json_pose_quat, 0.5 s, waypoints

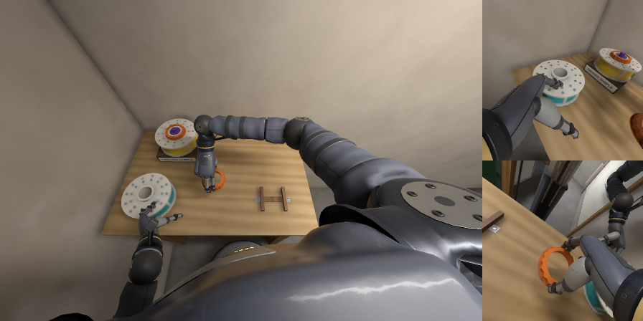R 432 -18 119, 0 0 -100, -92 38 0, 85, tips 15 -3 124, 23 97 125, 6 97 125, -10 42 56, -22 41 51. L 367 182 109, 54 -47 -70, -64 -77 2, 96, tips 15 12 123, 23 -105 125, 6 -106 125, -10 -40 66, -21 -39 59. Base. Head -20 57. Camera 115 -24 715, 51 -18 -84, -34 -94 0
{"right": {"position": [0.432, -0.018, 0.119], "rotation": [0.002, -0.557, 0.831, -0.001], "gripper": 0.085, "thumb": [0.015, -0.003, 0.124], "index": [0.023, 0.097, 0.125], "middle": [0.006, 0.097, 0.125], "ring": [-0.010, 0.042, 0.056], "little": [-0.022, 0.041, 0.051]}, "left": {"position": [0.367, 0.182, 0.109], "rotation": [0.141, 0.869, -0.308, 0.360], "gripper": 0.096, "thumb": [0.015, 0.012, 0.123], "index": [0.023, -0.105, 0.125], "middle": [0.006, -0.106, 0.125], "ring": [-0.010, -0.040, 0.066], "little": [-0.021, -0.039, 0.059]}, "base": [0.000, 0.000, 0.000], "head": [-0.351, 1.002]}

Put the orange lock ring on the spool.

{"right": {"gripper": 0.070, "thumb": [0.016, 0.026, 0.124], "index": [0.023, 0.082, 0.127], "middle": [0.006, 0.082, 0.124], "ring": [-0.011, 0.042, 0.056], "little": [-0.021, 0.041, 0.051]}, "left": {"position": [0.367, 0.184, 0.109], "thumb": [0.015, 0.013, 0.123], "index": [0.024, -0.107, 0.124]}, "base": [0.037, 0.003, 0.167]}
